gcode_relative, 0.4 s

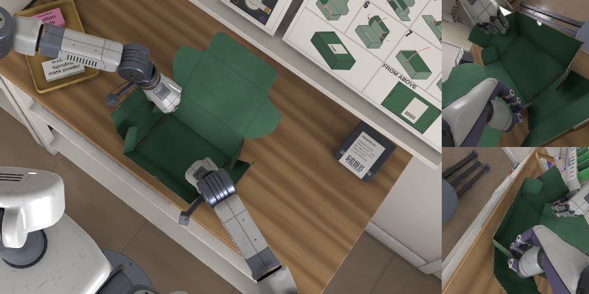R 438 -133 927, 20 -30 -93, 18 95 -26, 1, tips 16 36 124, 24 53 124, 7 51 125, -10 40 62, -21 39 56. L 551 110 935, 25 24 -94, 2 97 26, 2, tips 15 -34 124, 23 -50 124, 6 -52 125, -10 -40 62, -21 -40 56. Base. Camera 64 -320 2385, 31 15 -94, 60 -80 7

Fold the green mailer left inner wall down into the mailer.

T1 G91 G1 X0.0 Y0.0 Z0.0 A0.0 B0.0 C0.0 S0.0
T1 M100 (thumb) -0.1 0.9 0.4
T1 M100 (ring) 0.2 0.9 -3.1
T1 M100 (little) -0.6 0.9 -3.3
T2 G91 G1 X0.0 Y0.0 Z0.0 A0.0 B0.0 C0.0 S0.0
T2 M100 (thumb) 0.0 -1.0 -0.4
T2 M100 (ring) 0.1 -0.4 -3.1
T2 M100 (little) -0.4 -0.3 -2.7
